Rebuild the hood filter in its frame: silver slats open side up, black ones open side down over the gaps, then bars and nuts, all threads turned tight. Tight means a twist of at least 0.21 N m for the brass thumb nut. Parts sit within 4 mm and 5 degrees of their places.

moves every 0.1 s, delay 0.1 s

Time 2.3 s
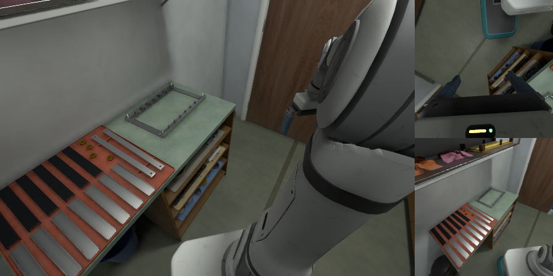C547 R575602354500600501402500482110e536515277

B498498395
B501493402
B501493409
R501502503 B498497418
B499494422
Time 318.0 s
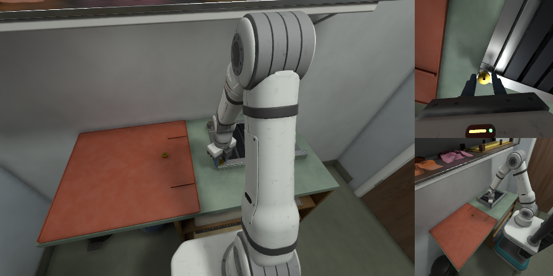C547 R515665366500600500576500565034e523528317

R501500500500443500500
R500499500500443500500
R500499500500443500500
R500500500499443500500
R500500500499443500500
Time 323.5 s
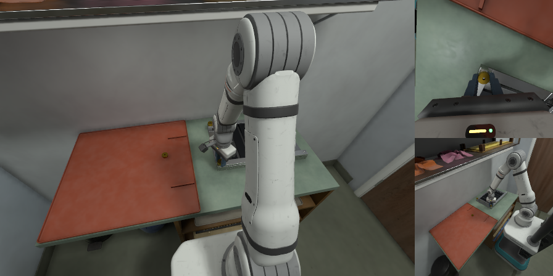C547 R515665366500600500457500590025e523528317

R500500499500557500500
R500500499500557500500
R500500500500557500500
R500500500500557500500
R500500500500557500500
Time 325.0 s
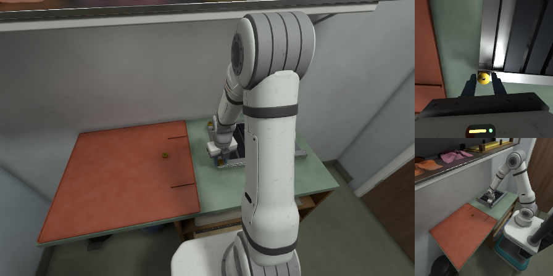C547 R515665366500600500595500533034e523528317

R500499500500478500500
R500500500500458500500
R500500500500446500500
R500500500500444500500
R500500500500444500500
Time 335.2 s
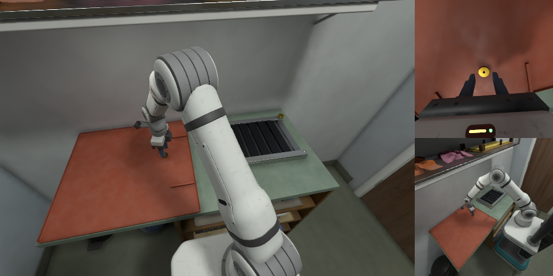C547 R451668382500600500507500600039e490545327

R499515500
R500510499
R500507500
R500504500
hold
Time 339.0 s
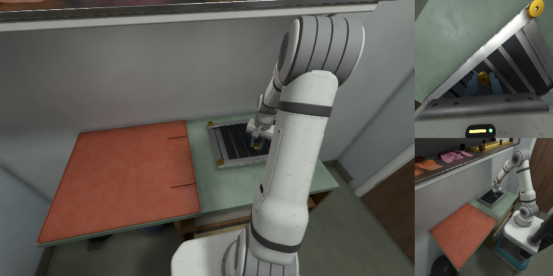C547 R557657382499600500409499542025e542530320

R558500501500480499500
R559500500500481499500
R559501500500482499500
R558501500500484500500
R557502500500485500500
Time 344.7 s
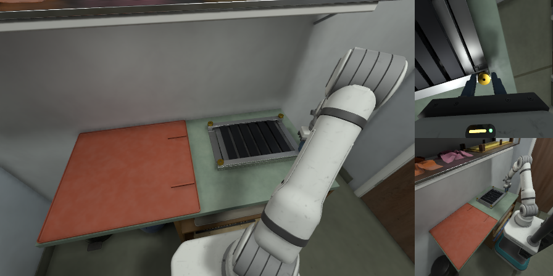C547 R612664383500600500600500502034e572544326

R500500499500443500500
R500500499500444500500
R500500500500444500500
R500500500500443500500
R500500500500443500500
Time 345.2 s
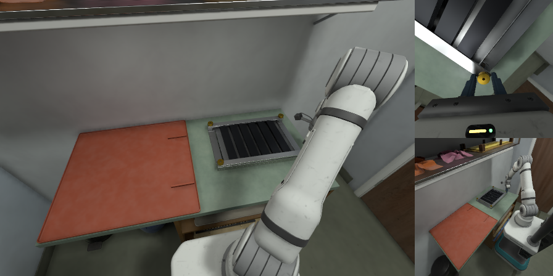C547 R612664383500600500554500584034e572544326

R500500500500443500500
R500500500500444500500
R500500500500444500500
R500500500499443500500
R500500500499443500500
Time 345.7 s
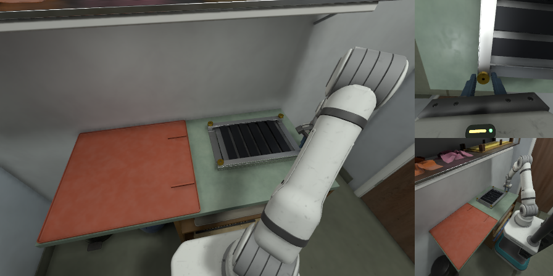C547 R612664383500600501451499587034e572544326

R500500500500443500500
R500499500500444500500
R500499499500444500500
R500500500500443500500
R500500500500443500500
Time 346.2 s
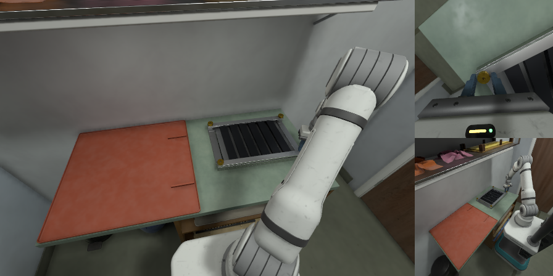C547 R612664383500600500401500517034e572544326

R500500500500443500500
R500500500500443500500
R500500500500444500500
R500500500500444500500
R500499500500443500500
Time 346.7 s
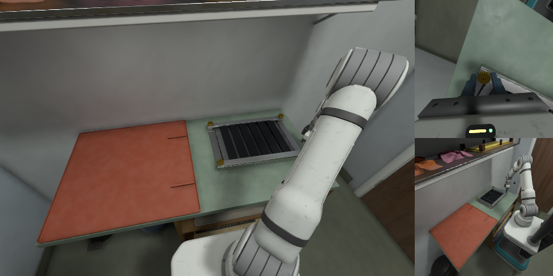C547 R612664383499600501431500427034e572544326

R500500500500443500500
R500500500500443500500
R500500500500447500500
R500499500500465499500
hold
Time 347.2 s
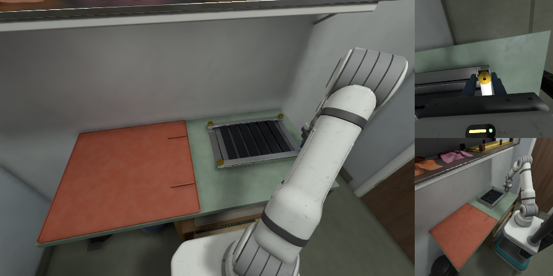C547 R612665383499600500521500402034e572544326

R500500499500498500500
R500500500500500500466
hold
hold
hold
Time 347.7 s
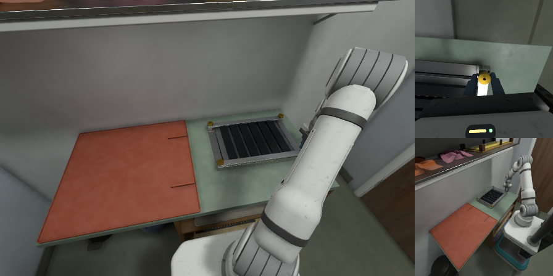C547 R612664383500600500533500406026e572544326

R500500501500504500500
R500500501500522500500
R500500501500542500500
R500500501500554500500
R500500501501557500500
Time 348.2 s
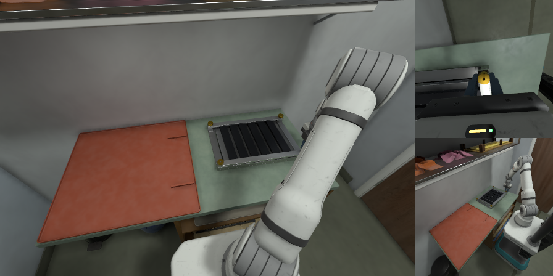C547 R612664383500600500507500400025e572544326

R500500501501558500500
R500500501500558500500
R500500501501557500500
R500500501501557500500
R500500501500557500500
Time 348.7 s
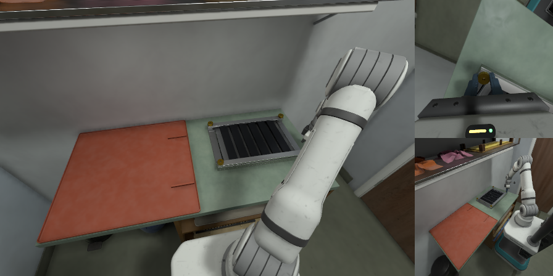C547 R612664383500600500421500439025e572544326

R500500501500557500500
R500500501501557500500
R500500501501557500500
R500500501500557500500
R500500501500557500500
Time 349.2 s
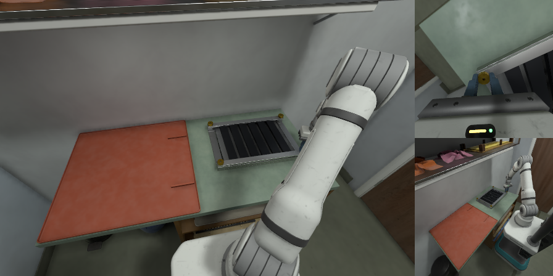C547 R612665383500600500405500532025e572544326

R500500501500557499500
R501500501500557499500
R501500501500557499500
R501500501500557500500
R501500501500557500500
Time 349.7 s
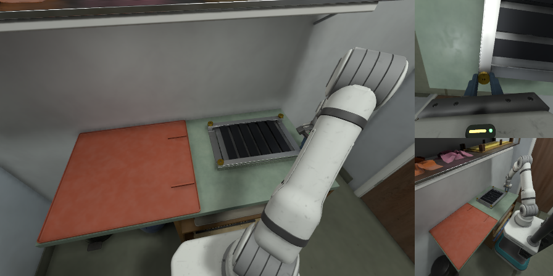C547 R612665383500600500484500599025e572544326

R501500501500556499500
R501500501500556499500
R501500501500557500500
R501500501500557500500
R501500500500557499500
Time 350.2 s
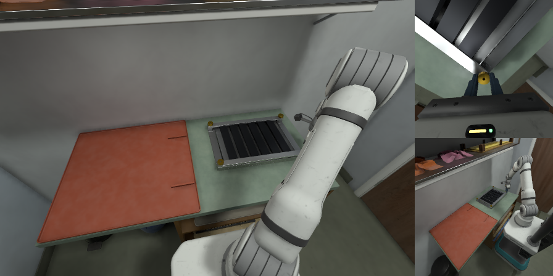C547 R612665383500600500566500575025e572544326

R500500500500557500500
R500500500500557500500
R500500500500557500500
R500500500500553500500
R500500500500535500500
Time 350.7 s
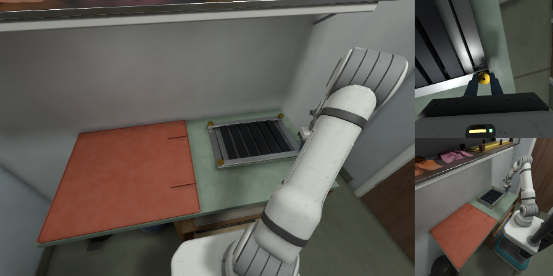C547 R612665383500600500599500486025e572544326

hold
hold
hold
R500500500500500500510
R500500500500500500509
hold
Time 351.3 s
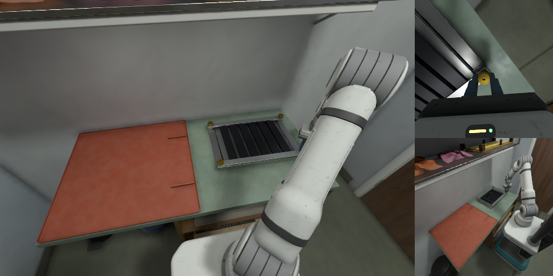C547 R612665383500600500590500457025e572544326

hold
R500500500500488500500
R500499500500468500500
R500499500500451500500
R500499500500444500500
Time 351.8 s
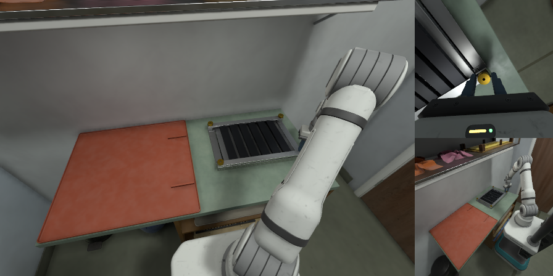C547 R612665383500600500597500474034e572544326

R500500500500443500500
R500500500500443500500
R500500500500444500500
R500500500500444500500
R500500500500443500500
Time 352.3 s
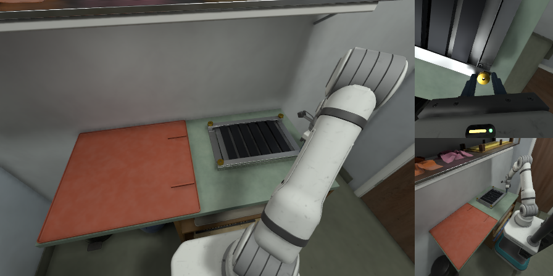C547 R612665383500600500576500565034e572544326

R500500500500443500500
R500500500500443500500
R500500500500444500500
R500500500500444500500
R500500500500443500500
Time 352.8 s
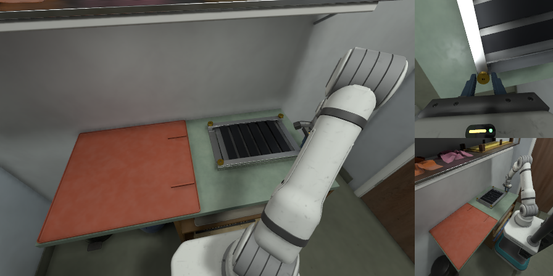C547 R612665383500600500488500599034e572544326

R500500500500443500500
R500500500500443500500
R500499500500444500500
R500499500500444500500
R500500500500443500500
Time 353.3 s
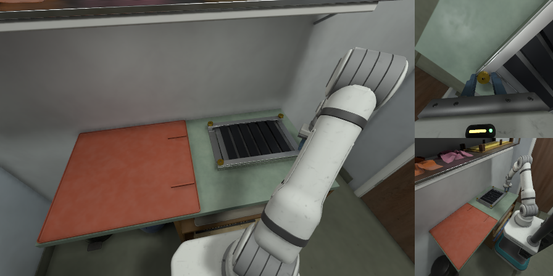C547 R612665383500600501411499545034e572544326

R500500499500443500500
R500500499500443499500
R500499500500443499500
R500500500500443500500
R500500500499444500500
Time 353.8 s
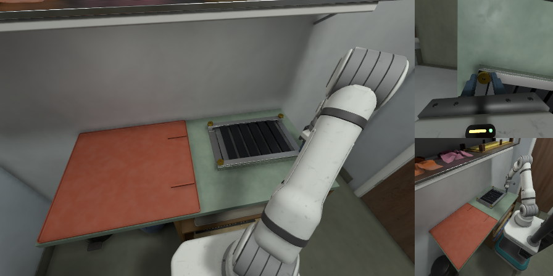C547 R612664383500600501419500442034e572544326

R500500500500444500500
R500499500500443500500
R500500500500443500500
R500500500500444500500
R500500500500455500500
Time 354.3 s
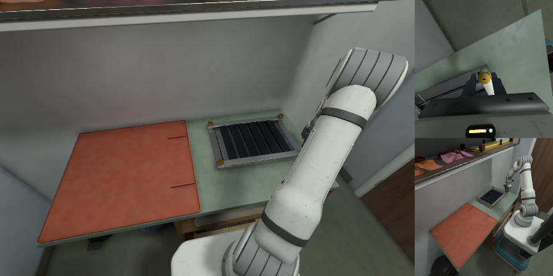C547 R612665383500600500493500400034e572544326

R500500500500476500500
hold
R500500500
R500499500500500500466
hold
hold
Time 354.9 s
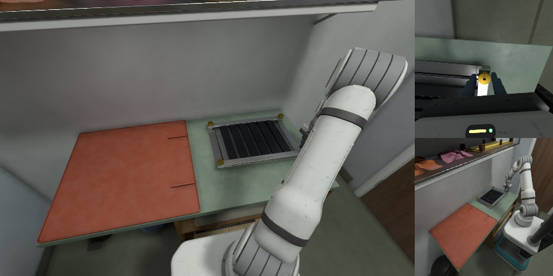C547 R612665383500600500533500406034e572544326

hold
hold
hold
R500500501500512500500
R500500501501533500500
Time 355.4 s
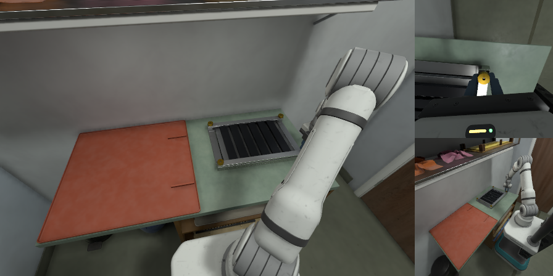C547 R612665383500600500533500406025e572544326

R500500501501550500500
R500500501500556500500
R500500501500557500500
R500500501500557500500
R500500501500557500500
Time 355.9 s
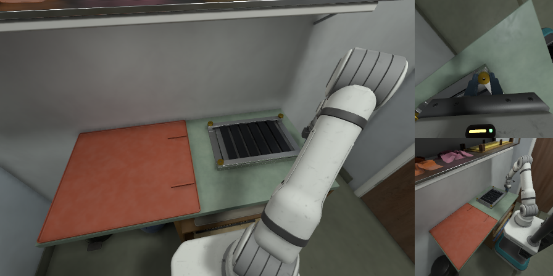C547 R612665383500600500459500409025e572544326

R500500501500557500500
R500500501500557500500
R500500501500557500500
R500500501500557499500
R500500501500557499500
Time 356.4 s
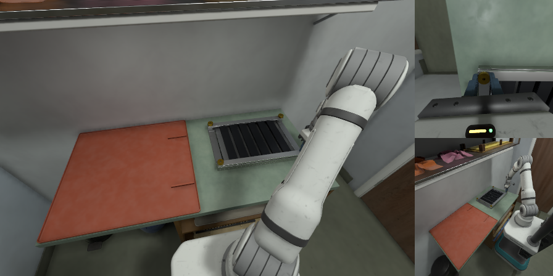C547 R612665383500600500400500493025e572544326

R500500501500557500500
R500500501500558500500
R500500501500558499500
R501500501500557499500
R501500501500557499500
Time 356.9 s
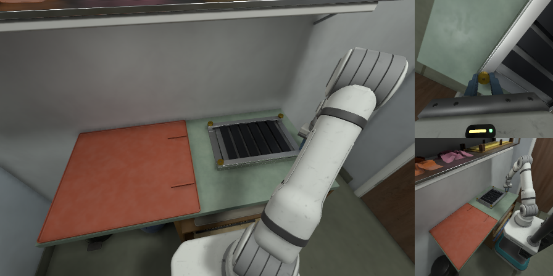C547 R612665383500600500432500573025e572544326

R501500501500557499500
R501500501500557499500
R501500501500557499500
R501500501500557499500
R501500501500557500500
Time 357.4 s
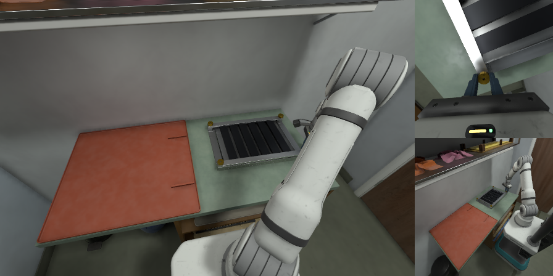C547 R612665383500600500523500597025e572544326

R501500501500557500500
R501500501500557499500
R501500500500557499500
R500500500500557500500
R500500500500557500500
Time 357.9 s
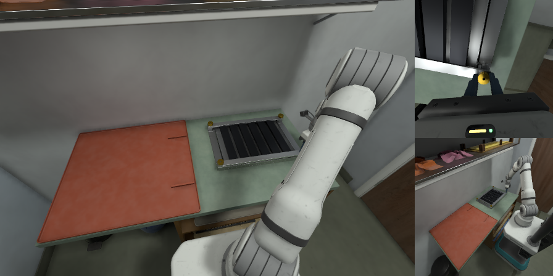C547 R612665383500600500594500535025e572544326

R500500500500557500500
R500500500500546500500
R500500500500525500500
hold
hold
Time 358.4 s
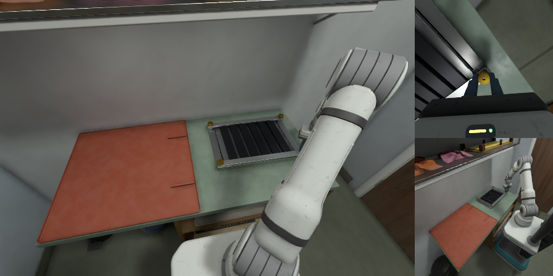C547 R612665383500600500590500457025e572544326

hold
R500500500500500500510
R500500500500500500509
hold
hold
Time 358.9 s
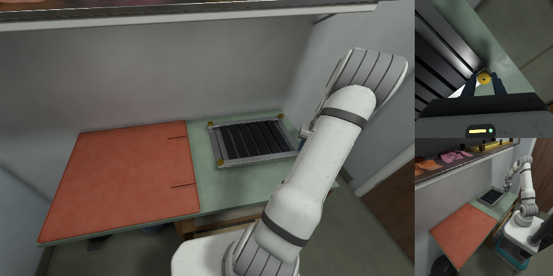C547 R612665383500600500590500456034e572544326

R500500500500488500500
R500500500500467500500
R500500500500450500500
R500500500500444500500
R500500500500444500500
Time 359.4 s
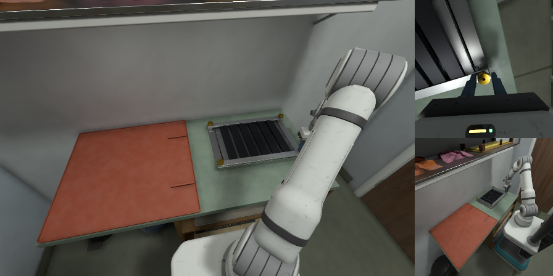C547 R612665383500600500600500503034e572544326

R500500500500444500500
R500499500500443500500
R500499500500443500500
R500500500500443500500
R500500500500443500500
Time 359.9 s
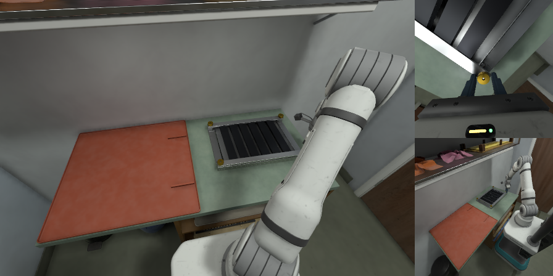C547 R612665383500600500553500585034e572544326

R500500500500443500500
R500499500500444500500
R500500500500444500500
R500500500500444500500
R500500500500443500500
